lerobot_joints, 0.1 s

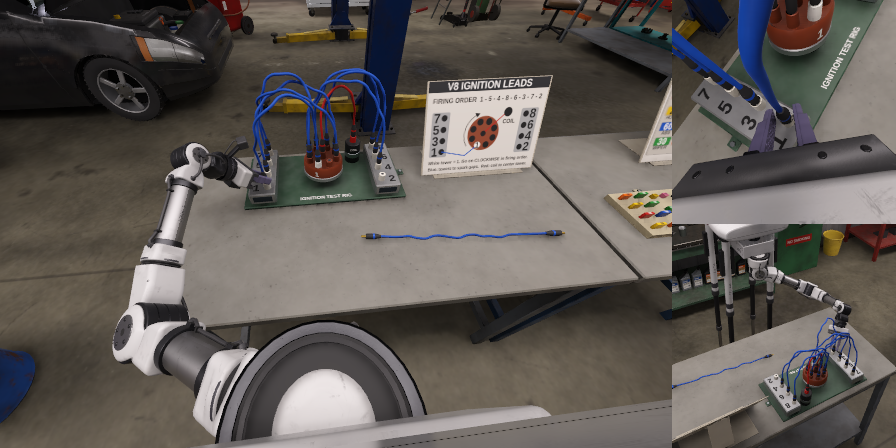R joints -68 64 68 86 -90 -73 41, 847 153 98, 46 -54 -70, -76 -65 0, 25. Torso joints 686. Base. Head -6 52. Camera 245 -8 610, 61 -6 -79, -11 -99 0
{"j1.pos": -67.8, "j2.pos": 64.0, "j3.pos": 67.8, "j4.pos": 86.0, "j5.pos": -90.1, "j6.pos": -72.9, "j7.pos": 40.8, "grip.pos": 23, "t1.pos": 685.6, "forward.pos": 0.0, "left.pos": 0.0, "turn_left.pos": 0.0, "pan.pos": -6.0, "tilt.pos": 51.9}

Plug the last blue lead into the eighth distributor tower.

{"j1.pos": -68.9, "j2.pos": 64.6, "j3.pos": 67.2, "j4.pos": 87.0, "j5.pos": -90.8, "j6.pos": -74.4, "j7.pos": 41.1, "grip.pos": 23, "t1.pos": 685.6, "forward.pos": -0.2, "left.pos": 0.1, "turn_left.pos": 0.0, "pan.pos": -6.0, "tilt.pos": 51.9}
